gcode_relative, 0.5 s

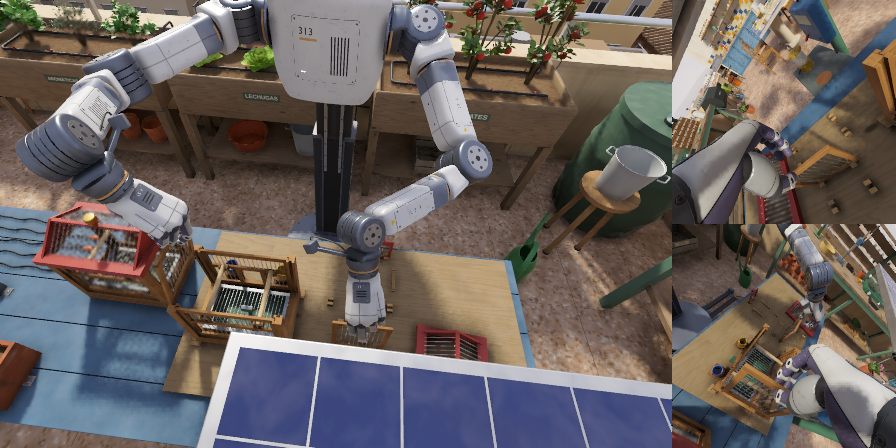R 637 -208 400, 2 -19 -98, -4 98 -20, 1, tips 15 38 125, 23 54 125, 6 55 126, -10 43 56, -22 42 51. L 677 171 216, -3 21 -98, -100 -4 2, 23, tips 15 -28 125, 23 -66 126, 6 -66 126, -10 -40 66, -21 -39 59. Base. Camera 939 132 923, -59 -6 -81, -14 99 3

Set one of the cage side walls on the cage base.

T1 G91 G1 X-3.1 Y26.6 Z-3.8 A-10.5 B-0.6 C-0.1 S0.0
T2 G91 G1 X0.0 Y0.0 Z0.0 A0.0 B0.0 C0.0 S23.3
